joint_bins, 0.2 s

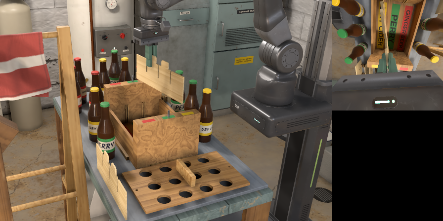R joints 3 29 84 0 67 -105, 531 -89 280, 0 1 -100, 98 20 0, 3. Torso joints 528. Base. Camera 1050 1099 741, -39 -81 -44, -90 43 3

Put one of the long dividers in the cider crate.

129 129 130 128 124 126 1 128 128 128 128
